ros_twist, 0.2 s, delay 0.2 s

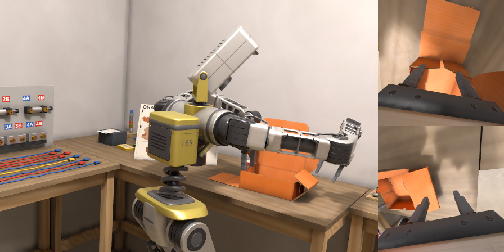R 493 -258 116, -9 31 -95, 32 -89 -32, 60. L 380 53 84, 1 0 -100, 94 34 1, 76. Base. Camera -888 -1147 538, 60 78 -17, 80 -60 7

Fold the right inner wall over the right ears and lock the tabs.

right_twist: {linear: {x: 0.003, y: -0.004, z: -0.006}, angular: {x: 0.00, y: 0.00, z: 0.00}}
right_gripper: {position: 0.060}
left_twist: {linear: {x: 0.000, y: 0.000, z: 0.000}, angular: {x: 0.00, y: 0.00, z: 0.00}}
left_gripper: {position: 0.076}
cmd_vel: {linear: {x: 0.000, y: 0.000}, angular: {z: 0.00}}
